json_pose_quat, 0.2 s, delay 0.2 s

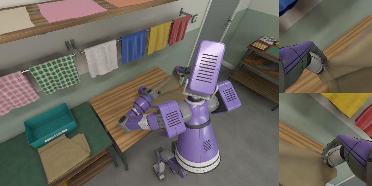R 546 -238 185, 28 3 -96, 95 11 28, 0, tips 18 45 122, 24 60 126, 3 56 125, -13 51 122. L 506 115 100, 28 3 -96, -95 -10 -28, 0, tips 12 -48 121, 21 -59 126, 2 -59 126, -13 -51 122. Base. Camera -235 481 1052, 60 -27 -75, -39 -92 2
{"right": {"position": [0.546, -0.238, 0.185], "rotation": [0.094, 0.659, 0.739, 0.105], "gripper": 0.000, "thumb": [0.018, 0.045, 0.122], "index": [0.024, 0.060, 0.126], "middle": [0.003, 0.056, 0.125], "ring": [-0.013, 0.051, 0.122]}, "left": {"position": [0.506, 0.115, 0.100], "rotation": [0.106, -0.737, 0.661, -0.096], "gripper": 0.000, "thumb": [0.012, -0.048, 0.121], "index": [0.021, -0.059, 0.126], "middle": [0.002, -0.059, 0.126], "ring": [-0.013, -0.051, 0.122]}, "base": [0.000, 0.000, 0.000]}

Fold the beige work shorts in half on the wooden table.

{"right": {"position": [0.568, -0.236, 0.203], "rotation": [0.090, 0.660, 0.740, 0.099], "thumb": [0.021, 0.075, 0.104], "index": [0.019, 0.035, 0.115], "middle": [0.004, 0.045, 0.119], "ring": [-0.013, 0.052, 0.122]}, "left": {"position": [0.514, 0.115, 0.107], "rotation": [0.098, -0.738, 0.661, -0.090], "thumb": [0.020, -0.075, 0.104], "index": [0.019, -0.035, 0.115], "middle": [0.004, -0.045, 0.119]}}
